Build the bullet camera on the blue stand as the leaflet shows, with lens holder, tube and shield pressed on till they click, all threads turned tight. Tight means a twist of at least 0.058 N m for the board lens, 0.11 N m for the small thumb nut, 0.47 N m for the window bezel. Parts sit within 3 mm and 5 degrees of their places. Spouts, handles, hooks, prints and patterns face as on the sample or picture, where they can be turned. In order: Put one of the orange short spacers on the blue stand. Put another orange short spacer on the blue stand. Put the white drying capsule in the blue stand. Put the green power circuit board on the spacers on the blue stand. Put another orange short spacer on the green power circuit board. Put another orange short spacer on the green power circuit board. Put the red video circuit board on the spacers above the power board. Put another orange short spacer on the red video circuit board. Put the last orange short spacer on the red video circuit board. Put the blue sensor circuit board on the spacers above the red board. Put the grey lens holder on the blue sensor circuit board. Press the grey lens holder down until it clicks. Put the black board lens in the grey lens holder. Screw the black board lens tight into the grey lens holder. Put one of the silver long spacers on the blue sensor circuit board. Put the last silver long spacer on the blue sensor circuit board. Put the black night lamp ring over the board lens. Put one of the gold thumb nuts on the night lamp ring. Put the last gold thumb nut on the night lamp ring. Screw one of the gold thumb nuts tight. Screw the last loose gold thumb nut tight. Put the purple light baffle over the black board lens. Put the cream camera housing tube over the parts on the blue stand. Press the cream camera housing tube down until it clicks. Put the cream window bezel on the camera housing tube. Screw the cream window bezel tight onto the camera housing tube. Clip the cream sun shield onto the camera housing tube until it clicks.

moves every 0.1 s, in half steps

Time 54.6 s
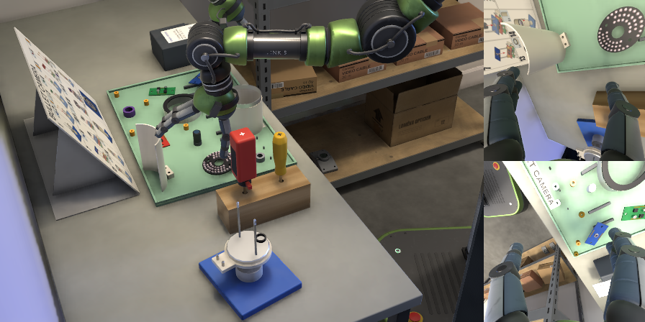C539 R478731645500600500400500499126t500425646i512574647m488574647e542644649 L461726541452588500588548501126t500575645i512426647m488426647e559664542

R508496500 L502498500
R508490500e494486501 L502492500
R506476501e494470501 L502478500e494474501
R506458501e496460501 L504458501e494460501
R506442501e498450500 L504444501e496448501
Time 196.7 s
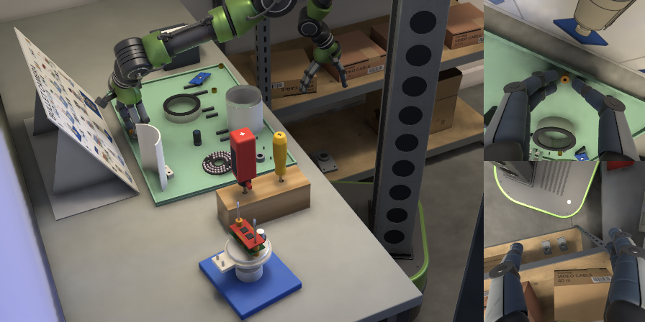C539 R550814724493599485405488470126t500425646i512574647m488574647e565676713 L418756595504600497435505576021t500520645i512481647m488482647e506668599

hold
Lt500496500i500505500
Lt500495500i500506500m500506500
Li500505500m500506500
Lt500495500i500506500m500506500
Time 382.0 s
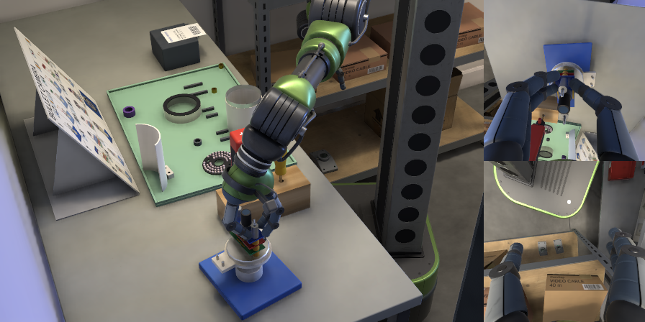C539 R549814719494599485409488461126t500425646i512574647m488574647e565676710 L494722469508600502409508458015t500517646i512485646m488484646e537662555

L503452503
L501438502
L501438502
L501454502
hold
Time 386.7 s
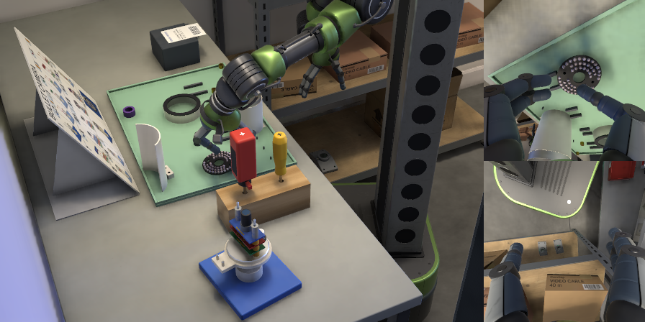C539 R549814719494599485409488461126t500425646i512574647m488574647e565676710 L478751560509599510402508516035t500526630i512475630m488474630e557677603

hold
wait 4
L500500498
hold
hold
hold
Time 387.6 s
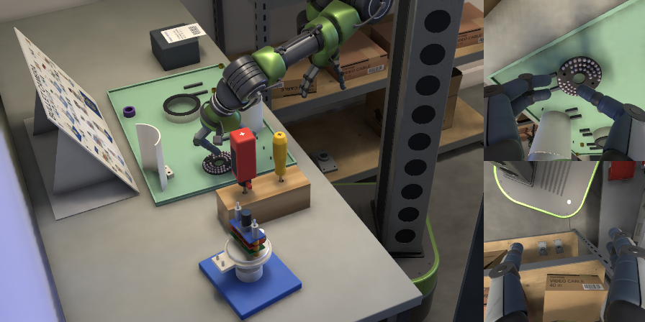C539 R549814719494599485409488461126t500425646i512574647m488574647e565676710 L478751560509599510402507516035t500526630i512475630m488474630e557677603

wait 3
L503512505496500499500
L502524509495500497500
L504532509495500497500
L503530507495500497500
L503526505
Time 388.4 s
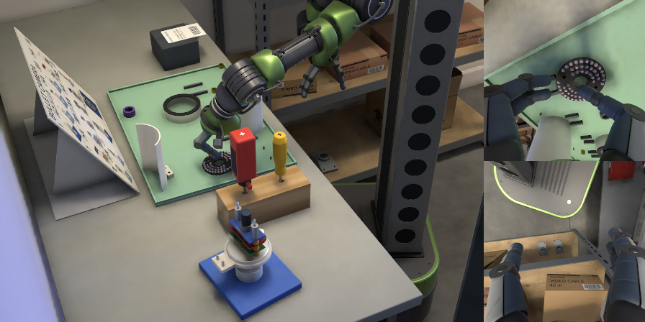C539 R549814719494599485409488461126t500425646i512574647m488574647e565676710 L478756561511599507402510516035t500526630i512475630m488474630e557677603

L501522502
hold
hold
L502502500
hold
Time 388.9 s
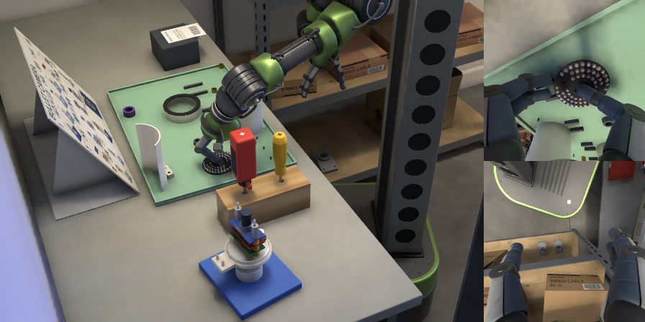C539 R549814719494599485409488461126t500425646i512574647m488574647e565676710 L478759561511599506402510516035t500526630i512475630m488474630e557677603

Lt500495499i500505500m500505500
hold
Lt500495500m500505500
Lt500495500i500505500m500505500
Lt500495500i500504500m500505500
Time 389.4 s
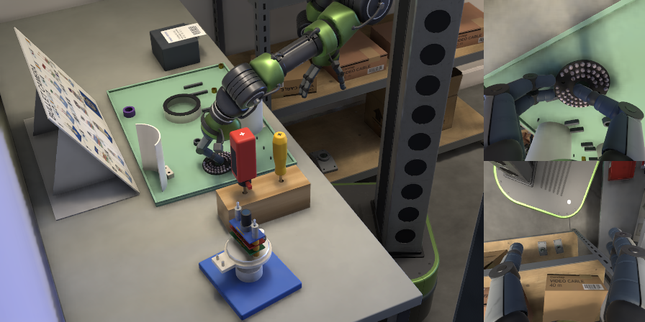C539 R549814719494599485409488461126t500425646i512574647m488574647e565676710 L478759561511599506402510516022t500520629i512481630m488481630e557677603

Lt500495500i500505500m500505500
Lt500495500i500505500m500502500
Lt500501500m500500499
Lt500499500i500501500m500502499
Lt500497498i500502498m500503498
Lt500495498m500504499
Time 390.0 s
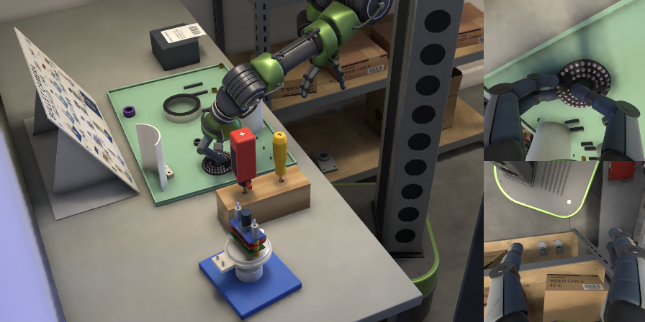C539 R549814719494599485409488461126t500425646i512574647m488574647e565676710 L478759561511599506402510516017t500517629i512484631m488482631e557677603

hold
Li500503499
Lm500505498
hold
hold
L502494500
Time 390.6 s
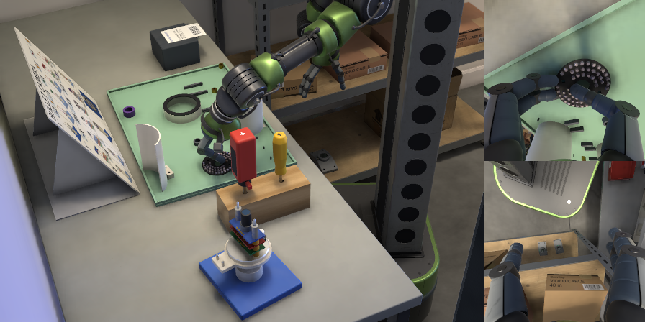C539 R549814719494599485409488461126t500425646i512574647m488574647e565676710 L478759561511599506402510516017t500517629i512483630m488482631e557677603

L502486500
L502478500500504502500
L506472501500508502500
L518464500499518506500
L534462502496528507500
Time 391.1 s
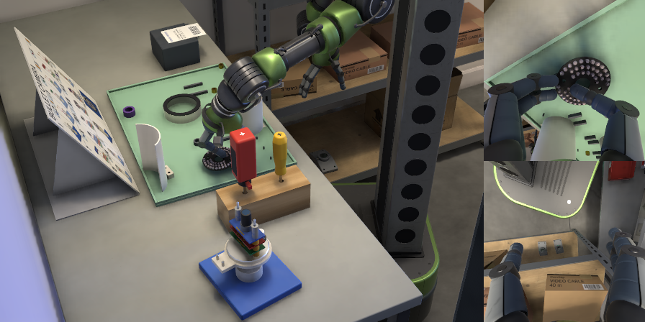C539 R549814719494599485409488461126t500425646i512574647m488574647e565676710 L480754561510599505403508522016t500517629i512484630m488483631e558677604

L547470501495538511500
L551484502495542513500
L551506502497544514500
L545522502497540512500
L531528501498530510500
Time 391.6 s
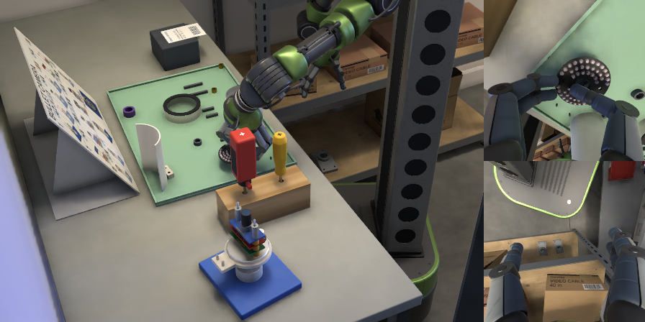C539 R549814719494599485409488461126t500425646i512574647m488574647e565676710 L489753561502600500412501548016t500517629i512484630m488483631e564676610

L516528502
L506526501500508502500
L502522500t500496498m500503499
L502516500t500499500i500501500m500501500
Lt500501500i500499500m500499500
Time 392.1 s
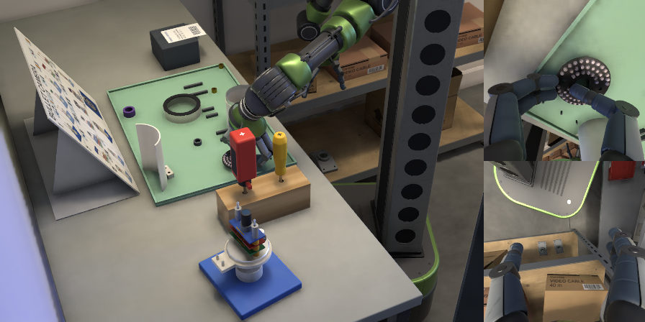C539 R549814719494599485409488461126t500425646i512574647m488574647e565676710 L490758561500600500415500553016t500517630i512484631m488483631e564676610

Lt500502500i500498500m500498500
Lt500504500i500496500m500496500
Lt500505500i500495500m500495500
Lt500508500i500494500m500495500
Lt500505500
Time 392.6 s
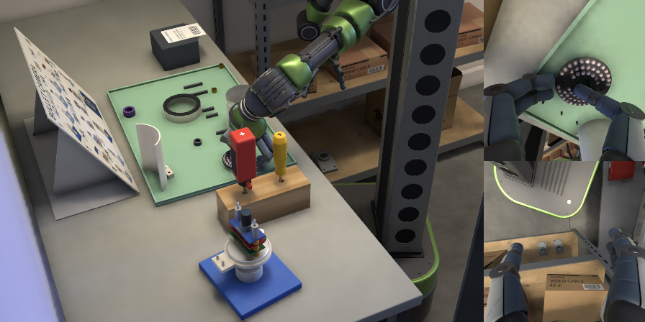C539 R549814719494599485409488461126t500425646i512574647m488574647e565676710 L490758561500600500415500553028t500523629i512478631m488478631e564676610

hold
hold
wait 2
L500478500500494500500
L496456499500484500500t500504500i500496500m500496500
L484436500500462500500t500513505i500488505m500487505
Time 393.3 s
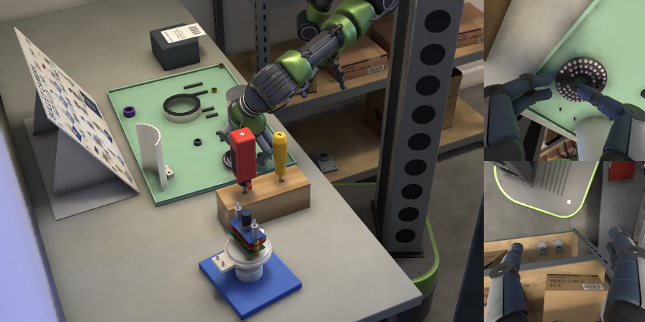C539 R549814719494599485409488461126t500425646i512574647m488574647e565676710 L490754561500600500412501548035t500527630i512474631m488475631e564676610

L472434504500442500500t500520516i500484514m500484514
L467452511500424500500t500525515i500480514m500479514
L469478517500416500500i500486509
L479500518500420500500i500488504m500488504
L489512514500432502500
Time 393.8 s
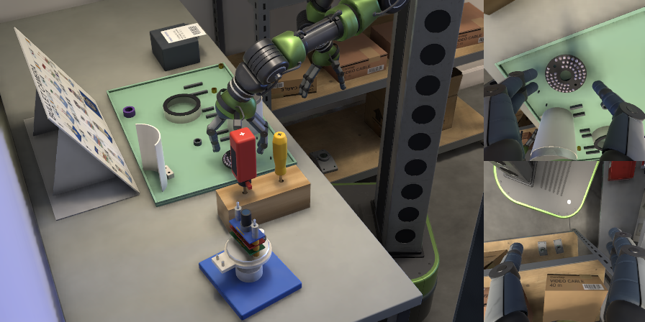C539 R549814719494599485409488461126t500425646i512574647m488574647e565676710 L484748563502600500400502499086t500554645i512450646m488450646e570675612

L496512509500456502500
L501508506500476502500
hold
hold
hold
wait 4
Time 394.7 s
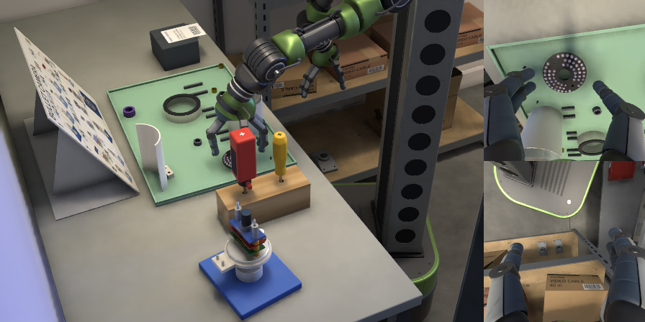C539 R549814719494599485409488461126t500425646i512574647m488574647e565676710 L484749564501600500401501484089t500554645i512448647m488448647e572675612

L500514498
L500528498
L500534498
L500530498
L500526498
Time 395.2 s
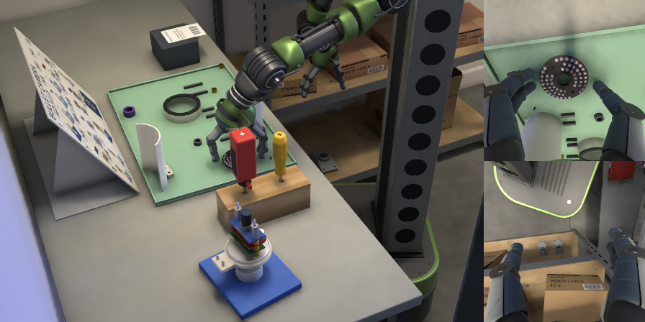C539 R549814719494599485409488461126t500425646i512574647m488574647e565676710 L484754563501600500401501484089t500554645i512448647m488448647e571675612

L500522500
L502516500
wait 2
Lt500496500i500504500m500504500
Lt500495500i500505500m500505500
hold
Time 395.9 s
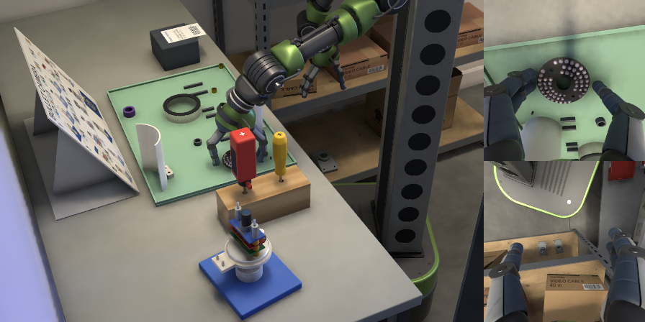C539 R549814719494599485409488461126t500425646i512574647m488574647e565676710 L484757563501600500401501484086t500552645i512450646m488448647e570675611

Lt500495500i500505500m500505500
Lt500495500i500505500m500505500
Lt500495500i500505500m500505500
Lt500494499i500505498m500505500
Lt500494497i500505497m500505498
Li500505496m500506498
Lt500500501i500502501m500506497
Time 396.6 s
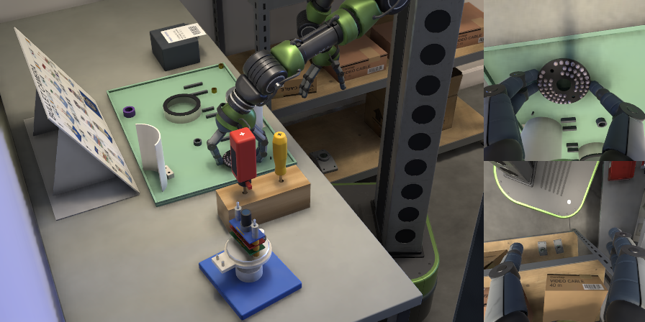C539 R549814719494599485409488461126t500425646i512574647m488574647e565676710 L484757563501600500401501484074t500546643i512455644m488454645e570675611

Lt500495501i500504501m500504501
Lt500491500i500506501m500504501
hold
Lm500505501
Lm500506501
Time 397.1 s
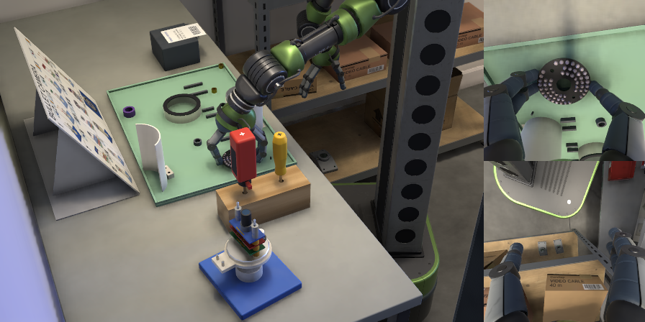C539 R549814719494599485409488461126t500425646i512574647m488574647e565676710 L484757563501600500401501484073t500545644i512456645m488455645e570675611

hold
hold
L502492500
L500484500
L497472497500504500500
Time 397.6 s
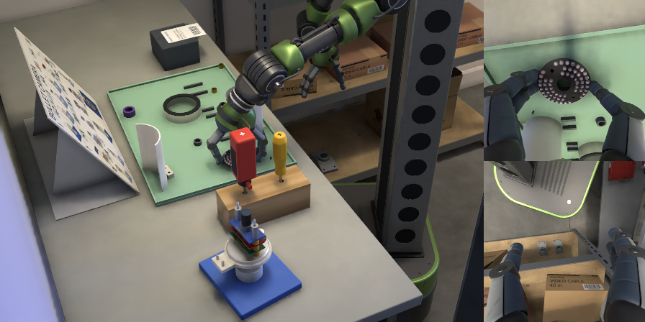C539 R549814719494599485409488461126t500425646i512574647m488574647e565676710 L484756563501600500401501484073t500545644i512456645m488455646e570675611

L490462491500506500500
L472444477500512500500
L455428463500518500500
L437412446500522500500
L425404435500522500500
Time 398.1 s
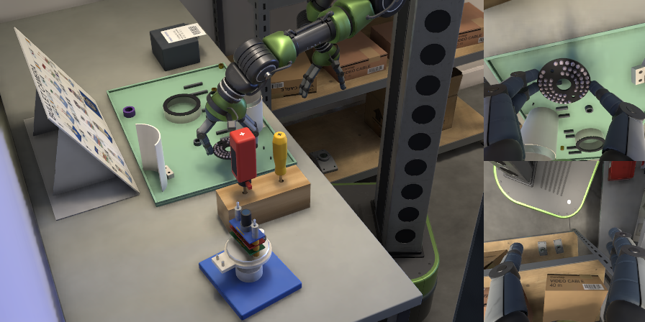C539 R549814719494599485409488461126t500425646i512574647m488574647e565676710 L478745559501600500400501493073t500545644i512456645m488455646e565676608

L421400426500518500500
L422400420500514500500
L426400413500510500500
L434402406500508500500
L444404398
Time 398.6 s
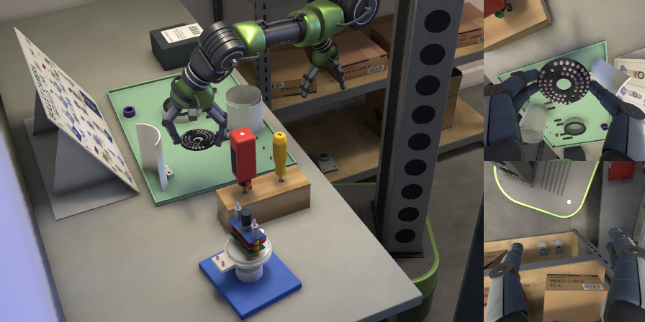C539 R549814719494599485409488461126t500425646i512574647m488574647e565676710 L462725542501600500400501503073t500545644i512456645m488455646e547676595

L458408390
L479418380500498500500
L501426373500496500500
L528442371
L551456370
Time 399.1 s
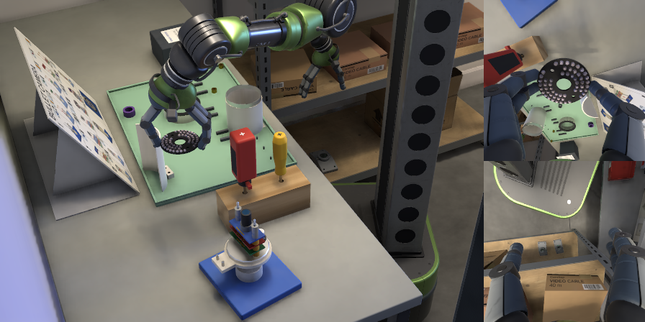C539 R549814719494599485409488461126t500425646i512574647m488574647e565676710 L457709518501600500400501503073t500545644i512456645m488455646e533671578

L571472373
L584484378498502500500
L595496385498506500500
L602506390498510500500
L604518399500512500500
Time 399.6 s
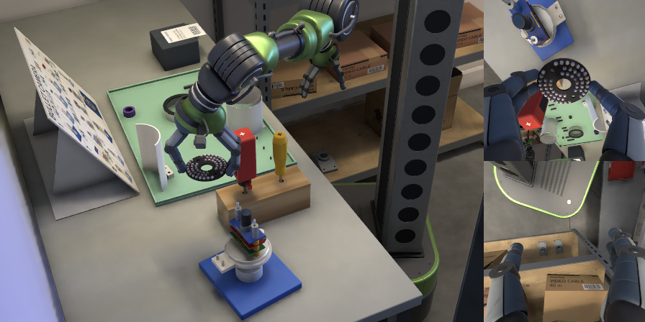C539 R549814719494599485409488461126t500425646i512574647m488574647e565676710 L474707493501600500400501505073t500545644i512456645m488455646e534666565

L601526409500512500500
L584530431500512500500
L562530453
L536522476498506500500
L519512490
